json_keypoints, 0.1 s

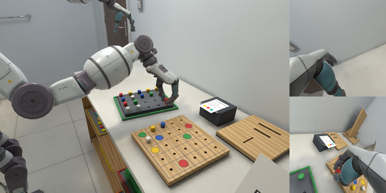R 703 -572 115, 1 1 -100, 26 -97 -1, 9, tips 22 43 153, 34 72 154, 9 73 154. L 879 -2 341, 0 0 -100, -100 0 0, 119, tips 22 14 152, 30 -130 154, 6 -130 154. Camera 174 -1078 512, 55 69 -47, 77 -64 -3
{"right": {"points": [702.6, -573.3, 235.3, 699.5, -558.1, 115.4, 707.1, -586.3, 115.2], "thumb": [22.1, 42.9, 152.6], "index": [33.7, 72.1, 154.3], "middle": [8.6, 72.9, 154.5]}, "left": {"points": [878.9, -2.1, 460.7, 809.4, -2.2, 340.7, 948.4, -2.2, 340.7], "thumb": [21.5, 13.5, 151.9], "index": [29.9, -129.7, 153.6], "middle": [5.8, -130.2, 154.5]}}

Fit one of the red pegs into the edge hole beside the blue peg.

{"right": {"points": [684.8, -614.8, 231.3, 683.5, -603.9, 111.3, 687.6, -623.5, 111.2], "thumb": [22.1, 51.9, 149.6], "index": [32.6, 67.4, 152.7], "middle": [8.4, 65.8, 151.4]}, "left": {"points": [878.8, -2.6, 460.5, 809.2, -2.6, 340.6, 948.2, -2.6, 340.5]}}
